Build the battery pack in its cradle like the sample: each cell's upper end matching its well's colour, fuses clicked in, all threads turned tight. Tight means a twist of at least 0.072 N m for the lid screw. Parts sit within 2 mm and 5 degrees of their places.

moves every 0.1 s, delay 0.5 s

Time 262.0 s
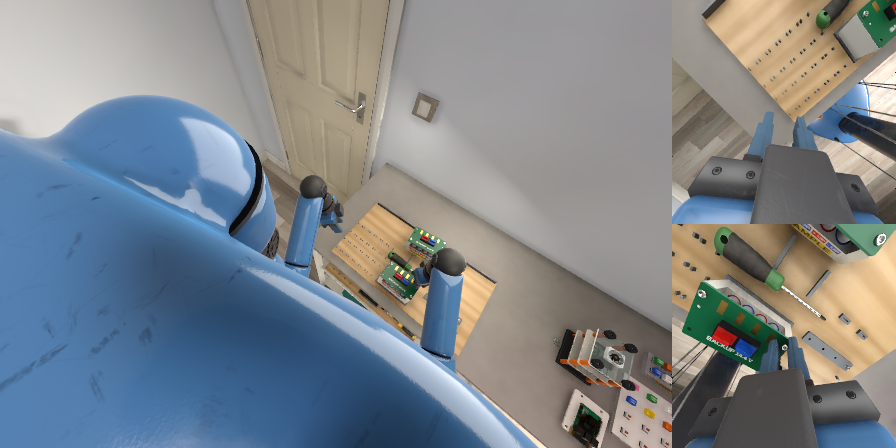C562 R573697298500600500597500523015e552651221 L503682347532595498495500400031e467652274

R500500500500441499500
R500500500500441500500
R500500500500441500500
R500500500500441500500
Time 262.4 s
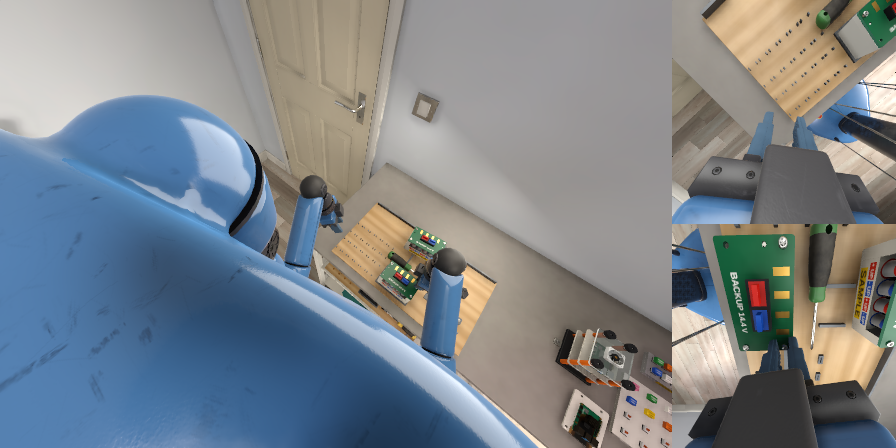C562 R573697298500600500543500590015e552651221 L503682347532595498495500400031e467652274

R500500500500445500485
R500499500500467500500
R500499499500489500500
hold
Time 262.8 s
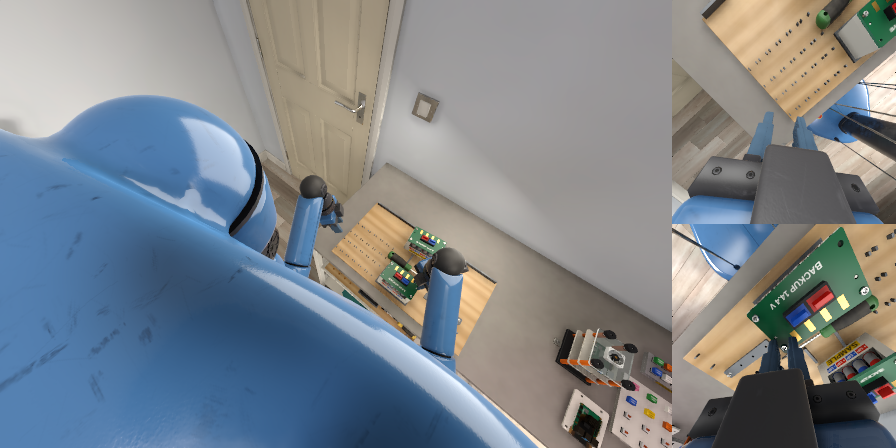C562 R573697298500600500456500590015e552650222 L503682347532595498495500400031e467652274

hold
hold
hold
hold
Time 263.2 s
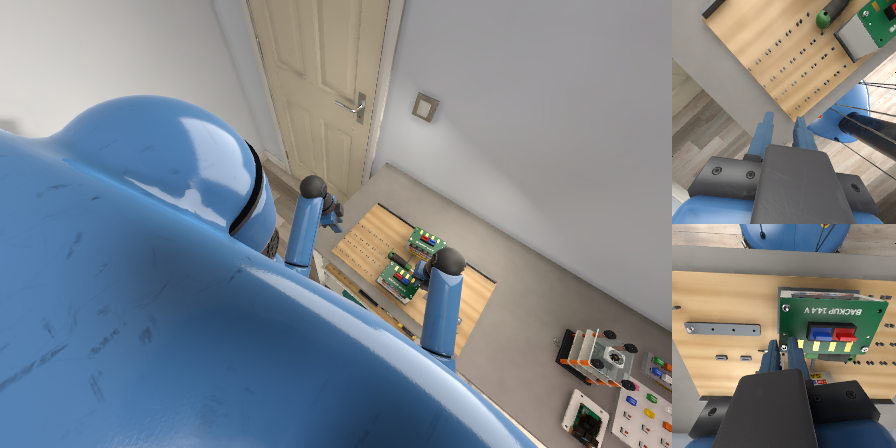C562 R573697298500600500412500547015e552650222 L503682347532595498495500400031e467652274

R500500500500525500500
R500500500500549500500
R500500500500557500500
R500500500500558500500
R500500500500559500500
R500500500500559500500
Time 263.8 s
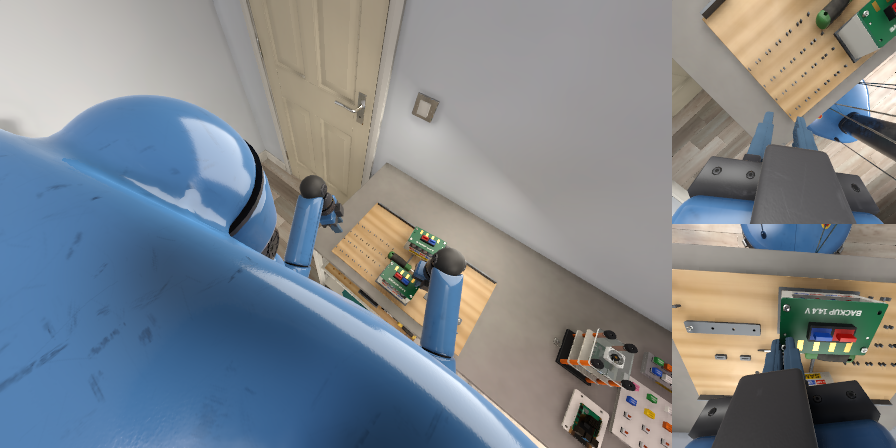C562 R573697298500600500411500546007e552651221 L503682347532595498495500400031e467652274

R500501500500559500500
R500501500500558500500
R500501500500558500500
R500501500500558500500
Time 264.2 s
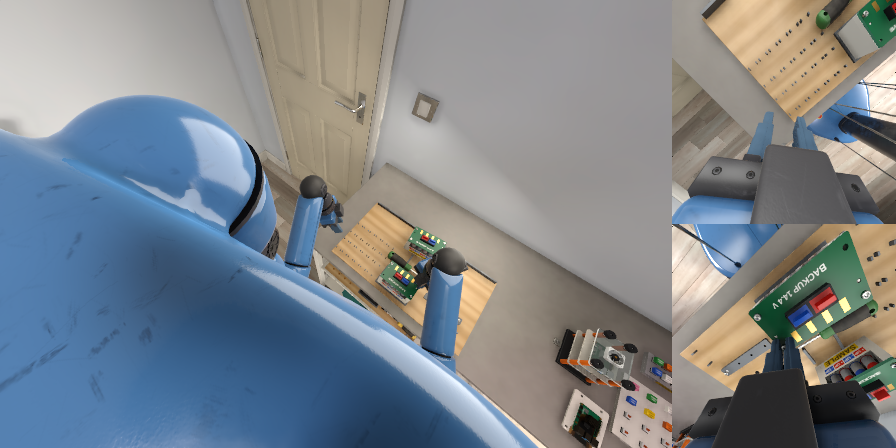C562 R573697298500600500473500596007e552650221 L503682347532595498495500400031e467652274

R500501500500559500500
R500501500500559500500
R500501500500558500500
R500501500500559500500
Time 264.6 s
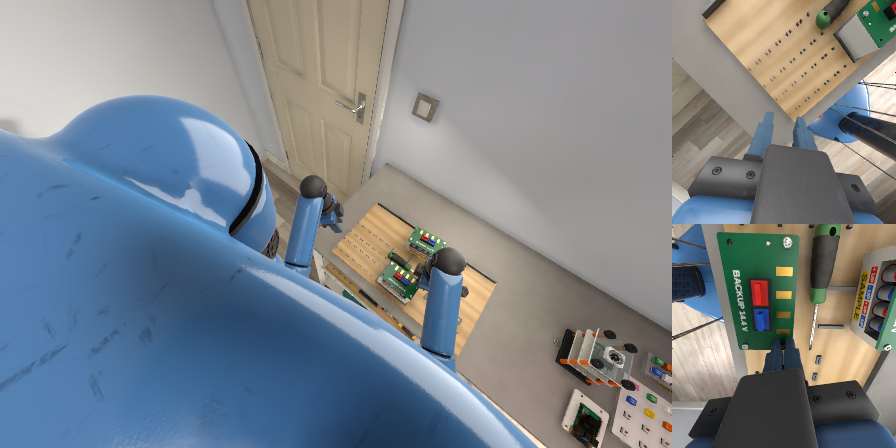C562 R573697298500600500558500581007e553650222 L503682347532595498495500400031e467652274

R500501500500559500500
R500501500500559500500
R500501500500559500500
R500501500500558500500
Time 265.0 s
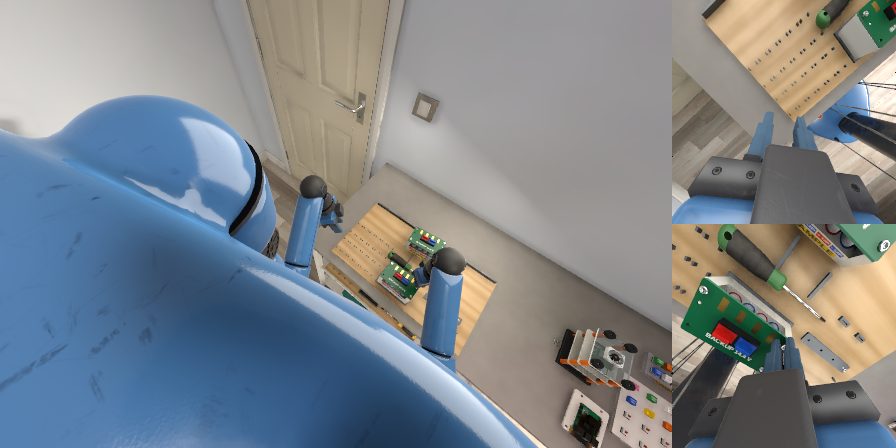C562 R573697298500600500600500506007e553650222 L503682347532595498495500400031e467652274

R500501500500558500500
R500501500500559500500
R500501500500559500500
R500501500500559500500
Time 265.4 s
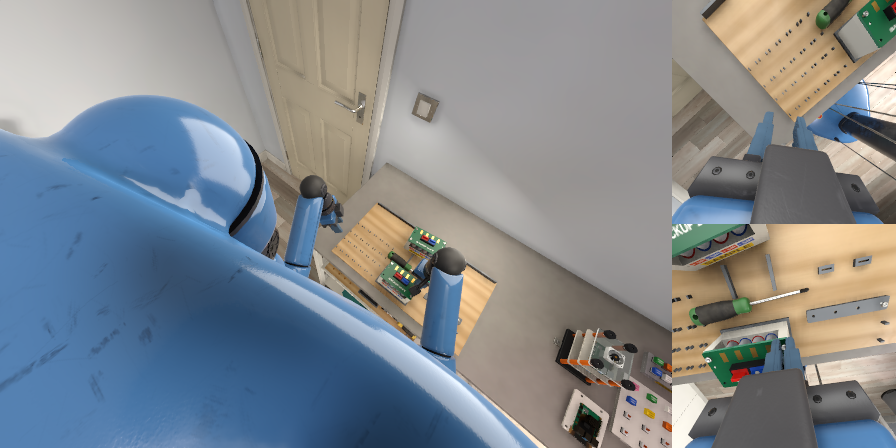C562 R573697298500600500567500425007e553650222 L503682347532595498495500400031e467652274

R500501500500559500500
R500501500500558500500
R500501500500559500500
R500501500500555500510
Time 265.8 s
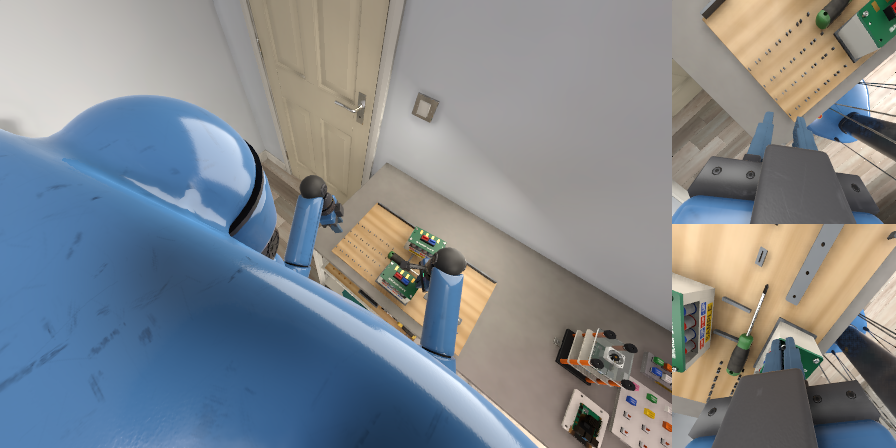C562 R573697298500600500484500401007e553650222 L503682347532595498495500400031e467652274

R500501500500534500508
hold
hold
R500501500500500500500
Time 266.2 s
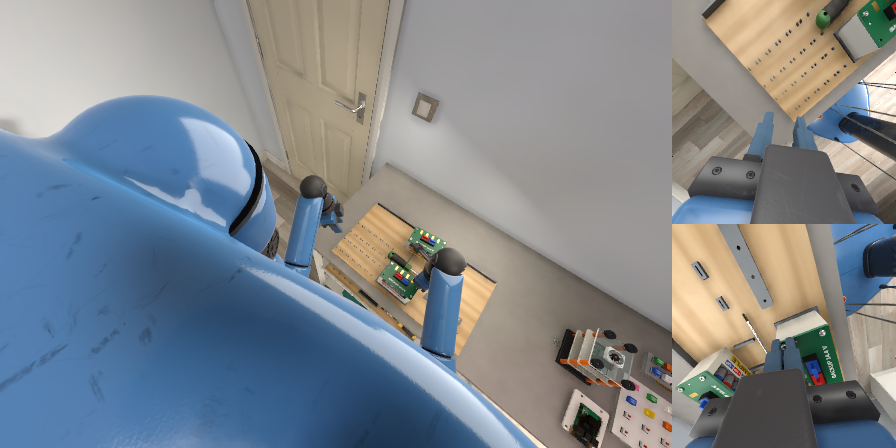C562 R573697298500600500413500451007e553651222 L503682347532595498495500400031e467652274

hold
hold
hold
R500500500500475500500
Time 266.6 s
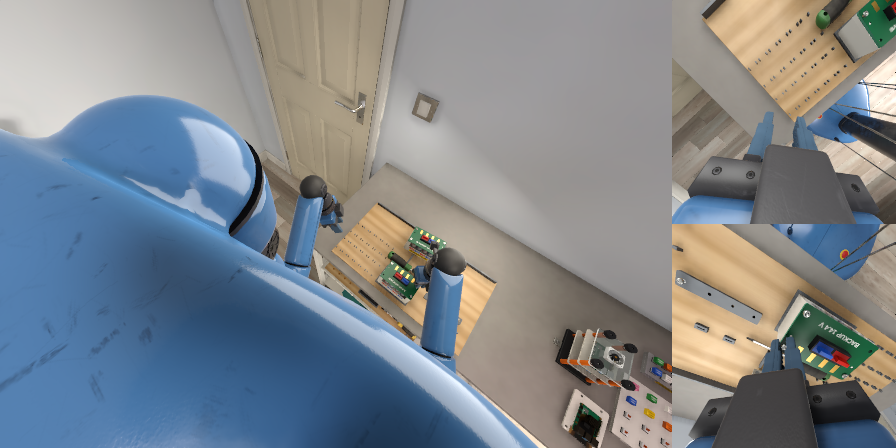C562 R573697298500600500400500502015e553651222 L503682347532595498495500400031e467652274

R500500500500450500500
R500500500500442500500
R500500499500441500500
R500500499500441500500
R500500500500442500500
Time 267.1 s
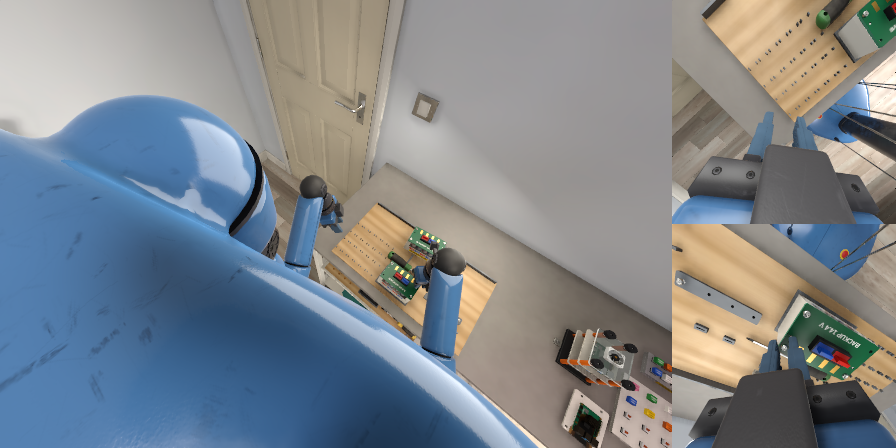C562 R573697298500600500400500496015e552651221 L503682347532595498495500400031e467652274

R500500500500442500500
R500500500500441500500
R500500500500441500500
R500500500500441500500
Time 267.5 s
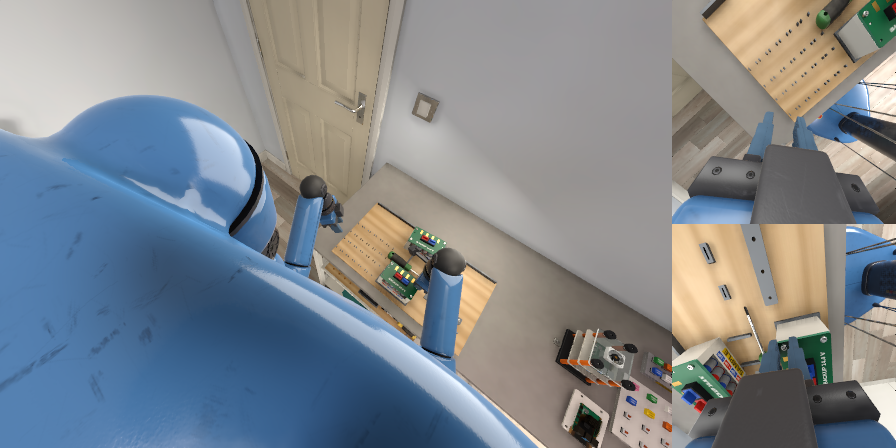C562 R573697298500600500439500421015e552651221 L503682347532595498495500400031e467652274

R500500500500441500500
R500500500500442500500
R500500500500442500500
R500500500500441500500
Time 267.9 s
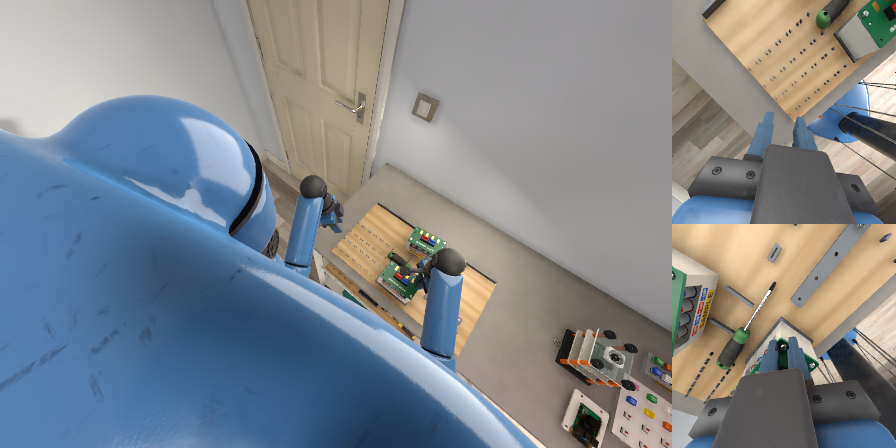C562 R573697298500600500524500403015e552651221 L503682347532595498495500400031e467652274

R500500500500441500500
R500500500500441500500
R500500500500441500500
R500500500500442500500
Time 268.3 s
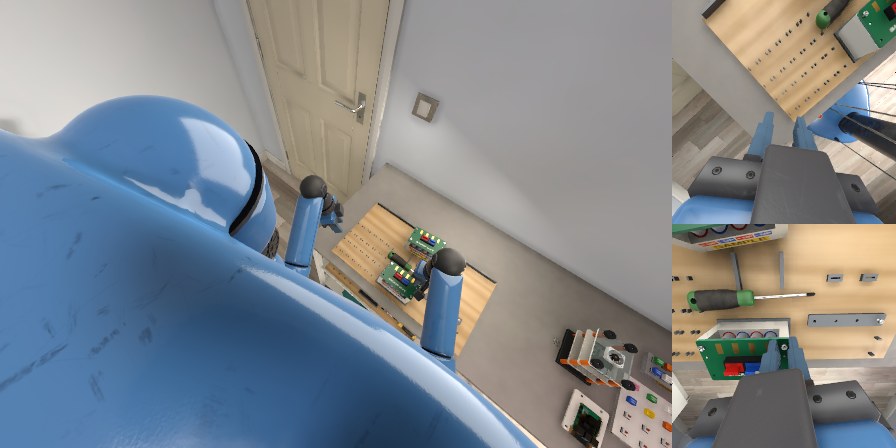C562 R573697298500600500590500457015e552651221 L503682347532595498495500400031e467652274

R500500500500442500500
R500500500500441500500
R500500500500441500500
R499500500500442500500
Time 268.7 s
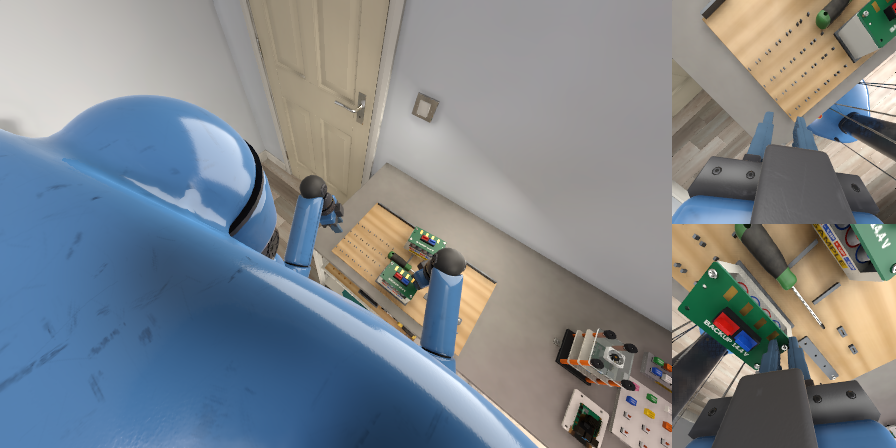C562 R573697298500600500589500545015e552651221 L503682347532595498495500400031e467652274

R499500500500442500500
R500500500500441500500
R500500500500441500500
R500500500500445500485
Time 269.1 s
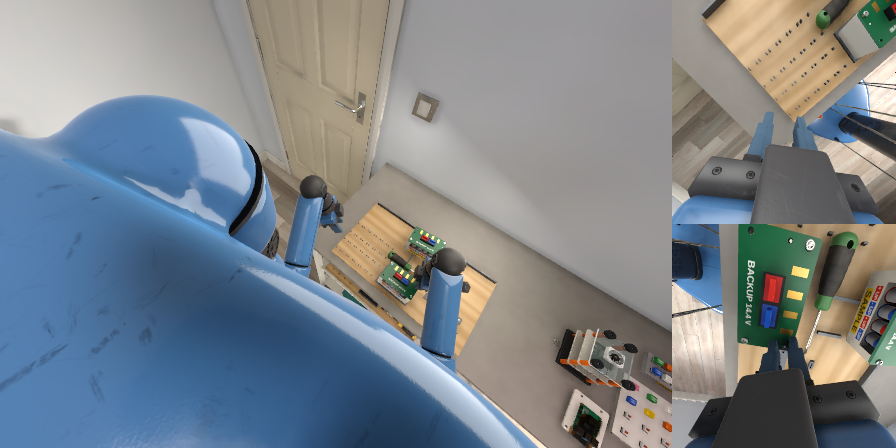C562 R573697298500600500522500598015e552650222 L503682347532595498495500400031e467652274

R500500499500466500500
R500500499500488500500
hold
hold
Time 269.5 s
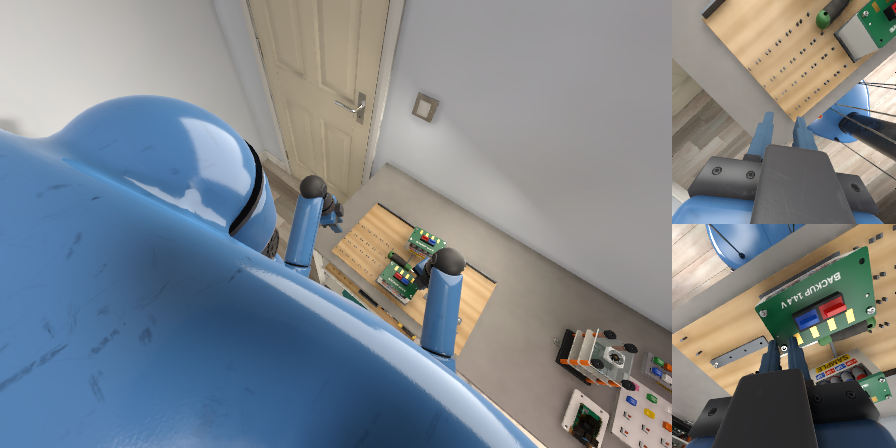C562 R573697298500600500437500578015e552650222 L503682347532595498495500400031e467652274

hold
R500500500500525500500
R500500500500550501500
R500500500500558501500
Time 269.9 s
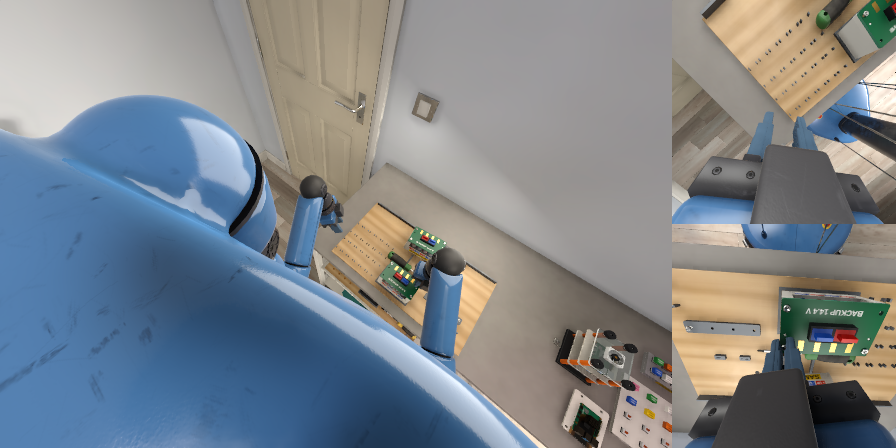C562 R573697298500600500411500546007e552651221 L503682347532595498495500400031e467652274

R500500500500559500500
R500500500500559500500
R500500500500559500500
R500500500500559500500
R500500500500559500500
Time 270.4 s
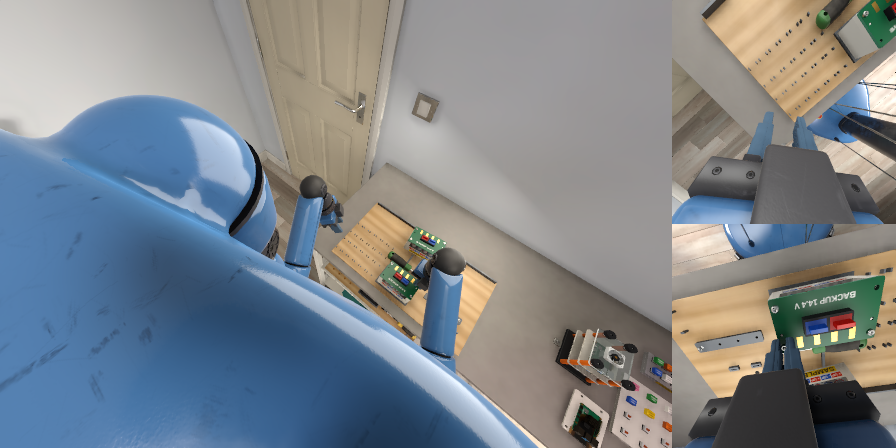C562 R573697298500600500434500575007e552650221 L503682347532595498495500400031e467652274

R500500500500559500500
R500500500500559500500
R500500499500558500500
R500500499500558500500
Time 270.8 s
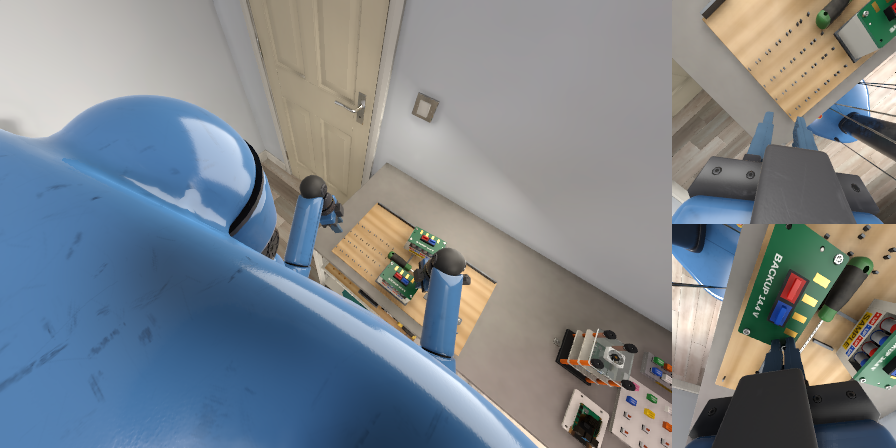C562 R573697298500600500517500599007e552650221 L503682347532595498495500400031e467652274

R500500500500559500500
R500500500500560500500
R500500500500559500500
R500500500500559500500
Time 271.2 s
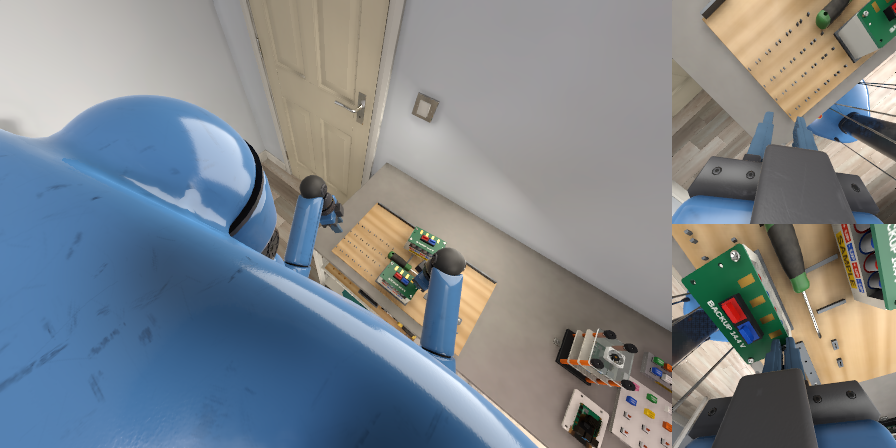C562 R573697298500600500588500548007e552650221 L503682347532595498495500400031e467652274

R500500500500559500500
R500500500500559500500
R500500500500559500500
R500500500500559500500
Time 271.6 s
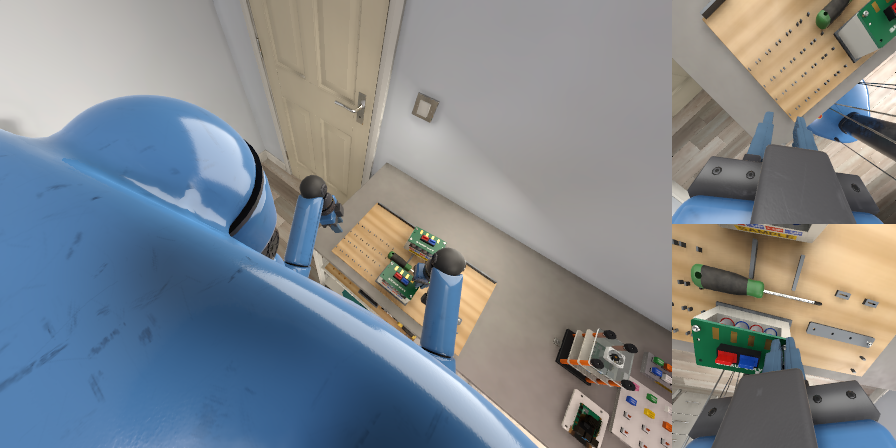C562 R573697298500600500592500462008e552651222 L503682347532595498495500400031e467652274

R500500500500559500500
R500500500500556500500
R500500500500535500500
hold
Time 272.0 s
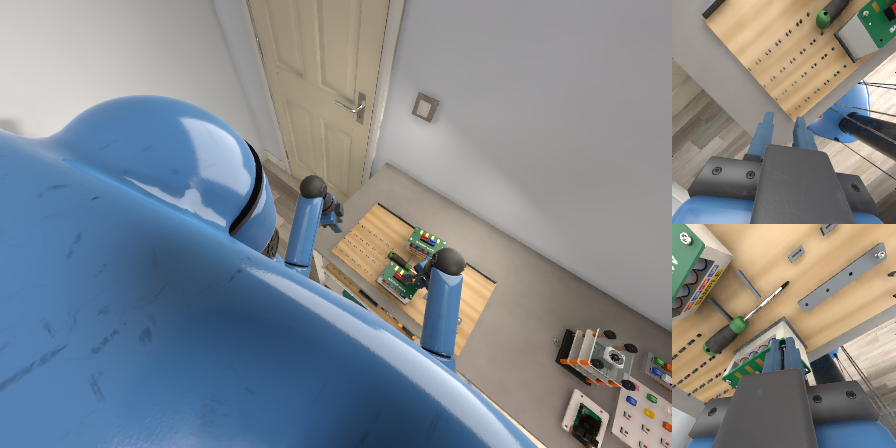C562 R573697298500600500529500404008e552650221 L503682347532595498495500400031e467652274

R500500500500502500500
hold
R500500500500501500510
R500500500500501500508
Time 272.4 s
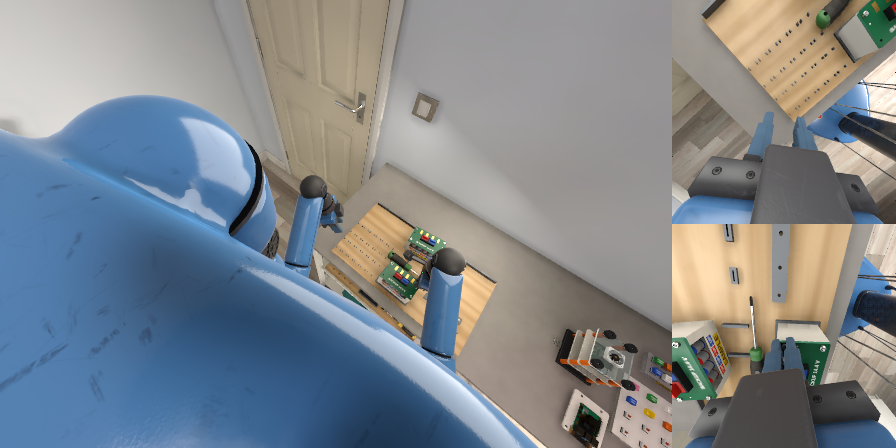C562 R573697298500600500445500417008e552650222 L503682347532595498495500400031e467652274

R500500500500500500500
hold
hold
hold
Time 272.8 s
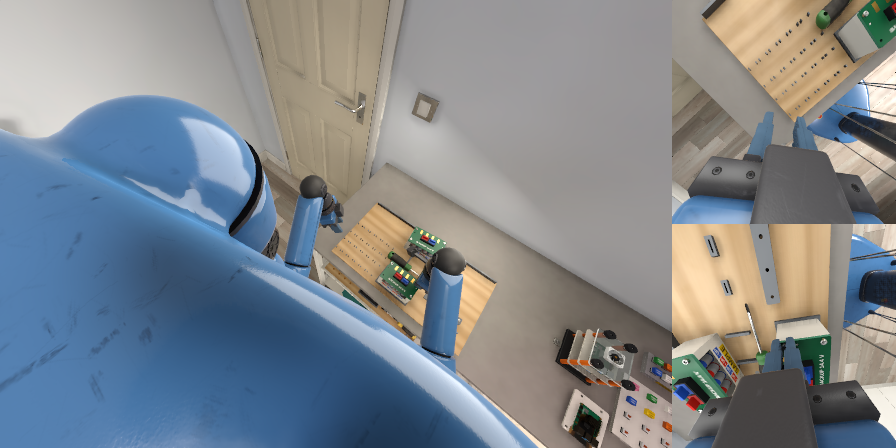C562 R573697298500600500436500423007e552650222 L503682347532595498495500400031e467652274

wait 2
R504495496501494499500
R510491492502487499500
R518491487503478498500
R526494481504468497500
R532500476503461497500
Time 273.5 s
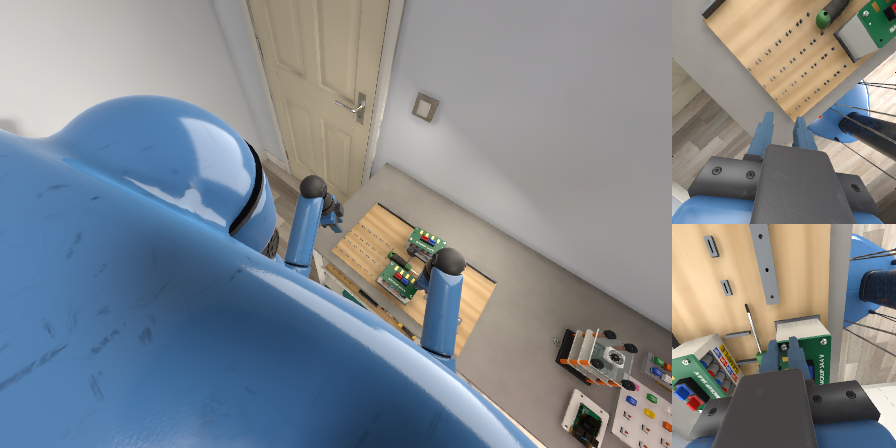C562 R573697298500600500436500423015e552650222 L503682347532595498495500400031e467652274

R535505473501456496500
R536511472499454496500
R536516472497454497500
R534521473496457498500
